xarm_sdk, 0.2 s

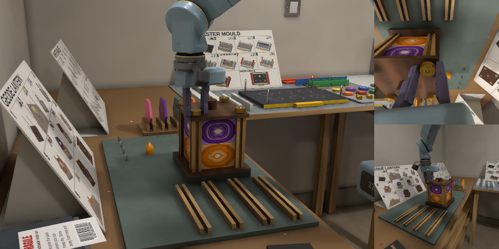R 575 -175 180, 0 0 -100, 98 21 0, 30. Base. Camera 804 655 406, -25 -92 -29, -97 26 0
arm.set_servo_cartesian([575.2, -174.6, 179.5, -180.0, 0.2, 102.0])
arm.set_gripper_position(349)
base.move(0.0, 0.0, 0.0)

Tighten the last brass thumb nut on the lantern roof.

arm.set_servo_cartesian([572.3, -168.4, 179.6, -179.6, -0.1, 131.0])
base.move(0.0, -0.1, 0.0)
